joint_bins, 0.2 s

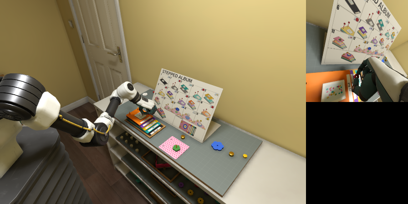R joints 24 11 71 -25 -86 74, 502 -423 888, 0 0 -100, 20 -98 0, 3, tips 18 33 106, 18 59 108, 6 44 65, -10 42 58, -21 41 53. Torso joints 440. Base. Camera -353 -589 1558, 82 13 -56, 10 -99 -8

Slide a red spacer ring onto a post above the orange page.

140 115 114 122 149 104 1 127 128 128 128 128 128 128 128 128 128 128 128 128 128 128 128 128 128 128
